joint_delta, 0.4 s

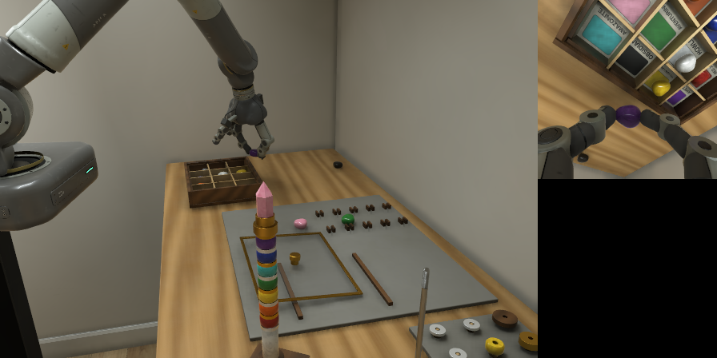R joints -25 43 32 96 -37 38 -84, 478 506 117, 10 27 -96, -78 61 9, 27, tips 0 -26 176, 30 126 156, 0 25 176, -30 126 156. Torso joints 744. Base. Camera 555 -752 486, -3 94 -35, 100 2 -3

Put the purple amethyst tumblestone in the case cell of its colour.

R402546496435472521519485t500508498i500500500m500490497r500500500 B500500500
